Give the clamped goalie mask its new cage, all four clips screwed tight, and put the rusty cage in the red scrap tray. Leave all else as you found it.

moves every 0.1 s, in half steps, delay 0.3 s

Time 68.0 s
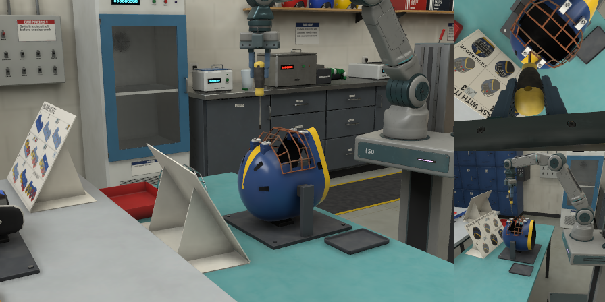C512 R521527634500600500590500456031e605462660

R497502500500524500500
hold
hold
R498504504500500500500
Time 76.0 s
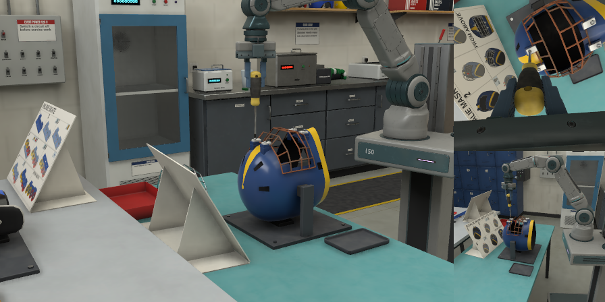C512 R519533633499600500596500527031e602463663

R504508505502384499500e492496528
R502508506499382498500
R501508507500382497500
R499508506502382499500
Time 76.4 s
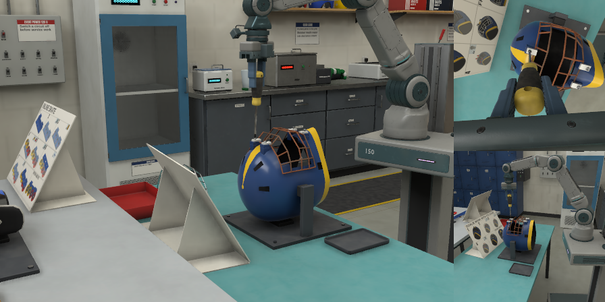C512 R520533633500600500536500593031e601462667

R499508506502384499500
R498508507502384499500
R497508505502382499500
R495508504502382499500
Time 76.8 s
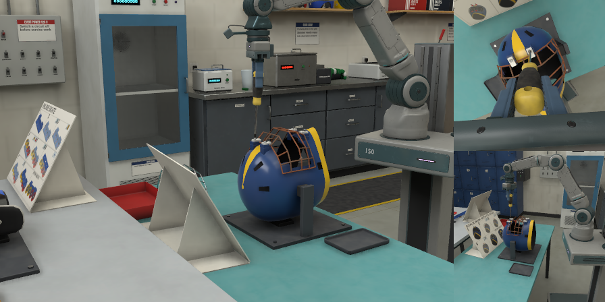C512 R521533634500600500453500588031e600462672

R494508505502384499500
R494508505500384500500
R493508504500382500500e483508527
R493508501502382499500e479512525
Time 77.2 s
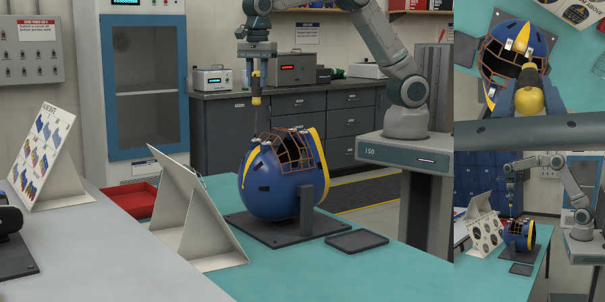C512 R520533635500600500406500533031e598463676

R492508499502384499500
R492508499502384499500
R493508498500382500500
R493508498500382500500
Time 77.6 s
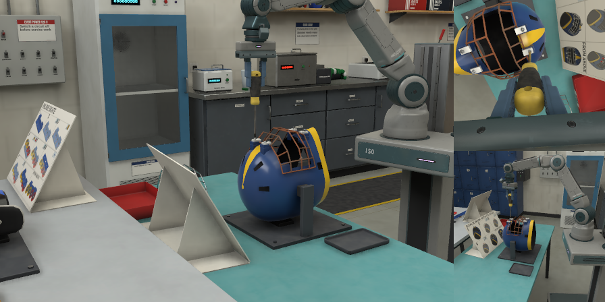C512 R519533635500600500413500451031e594465680

R495508497500384500500
R495506497500392500500
R496498498500430500500
R497490500500480500500
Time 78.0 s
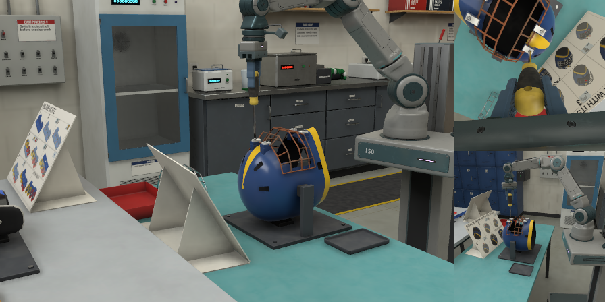C512 R518533635500600500480500402031e591467684

R500488503501542502500
R503492503500590503500
R504498505498612501500
R505500506498614501500e514490488
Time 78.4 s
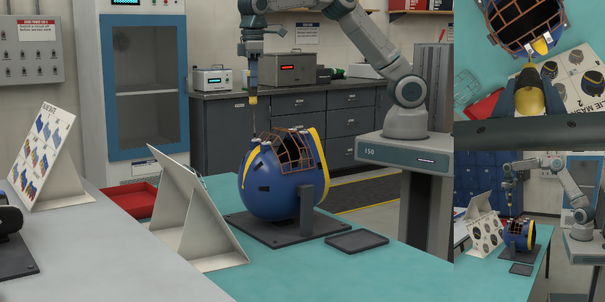C512 R517531635500600500487500401031e590467684

R505500503500616500500
R507500502500616500500
R507498499498616501500
R507498499498616501500
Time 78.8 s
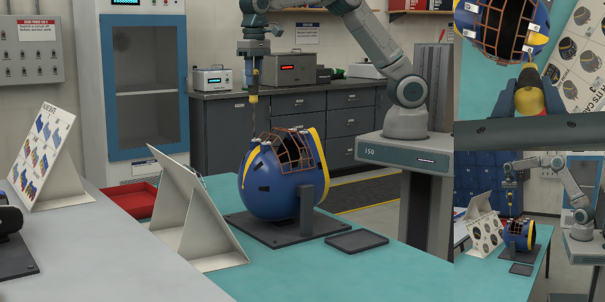C512 R518532636500600500417500444031e594465682

R507498499500616500500
R506500498500616500500
R505500496498616501500
R503500495498616501500
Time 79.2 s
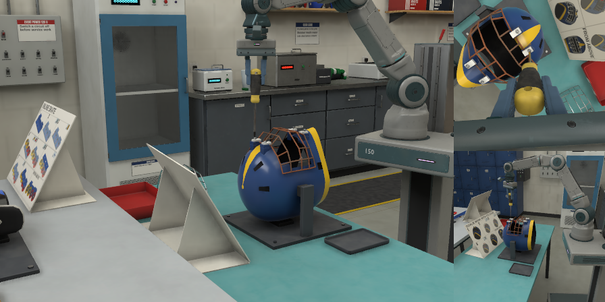C512 R520531635500600501403500526031e597463677

R503498495498616501500
R502500493497616500500
R501500494497616500500
R499500496500616500500
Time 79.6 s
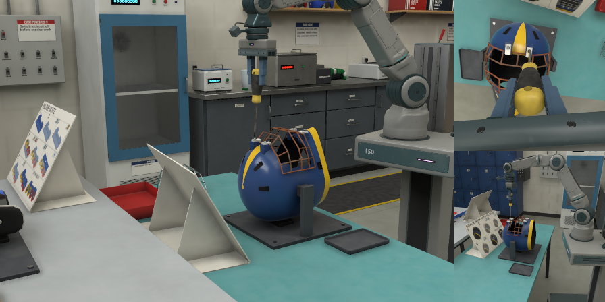C512 R520531634500600500456500590031e600462673

R498500494500616500500
R498500494500616500500e501502486
R495498497498616501500
R493498498498616501500
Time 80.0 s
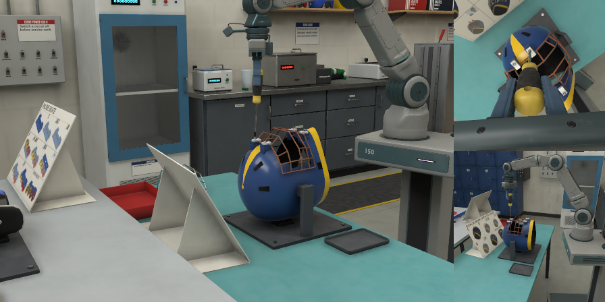C512 R520532633500600500539500592031e601462668

R493500498498616501500
R496500498500610500500
R497500500500570500500
hold
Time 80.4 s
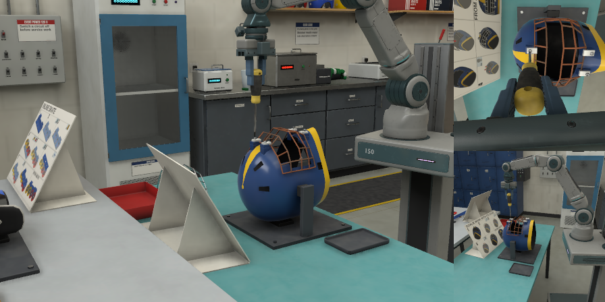C512 R519531633500600500591500541031e601463665

hold
R500498500500500500500
hold
R500500500
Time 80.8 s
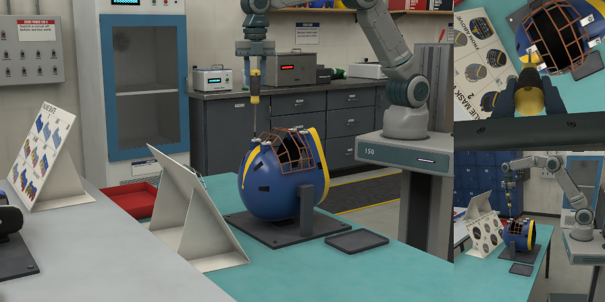C512 R519531633500600500599500511031e602463663

R501502502
R501502502
R501508502
R500514500500494500500
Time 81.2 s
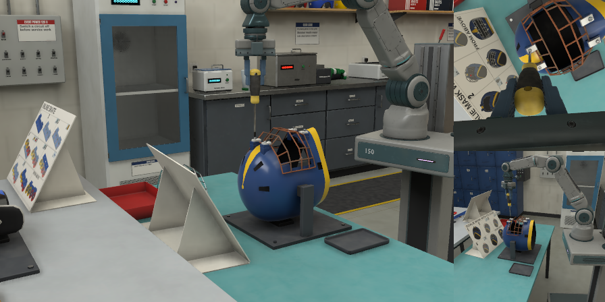C512 R519532633500600500599500511031e602463663

R503512500500454500500
R506506501500408500500
R504506502502386499500
R504506502502382499500
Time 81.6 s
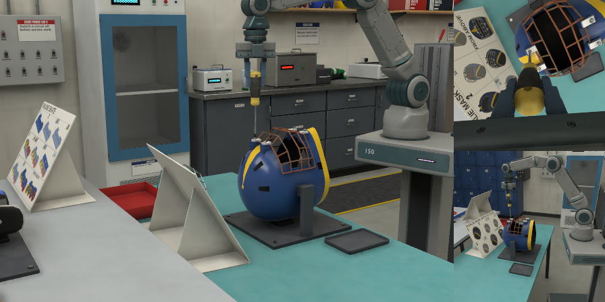C512 R519533633500600500597500524031e602463663

R504506505502382499500
R502506506502382499500
R501506507502382499500
R499506506502382499500e489502527
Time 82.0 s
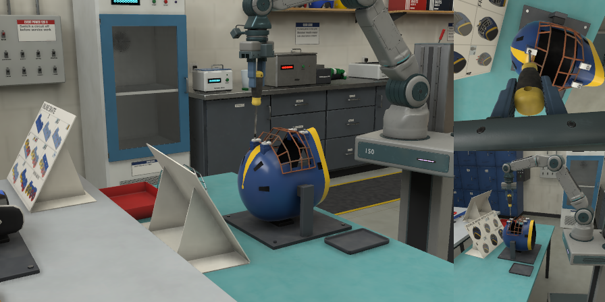C512 R520533633500600500547500588031e601462667

R499506506502382499500
R498506507502382499500
R495506507502382499500
R495506507502382499500
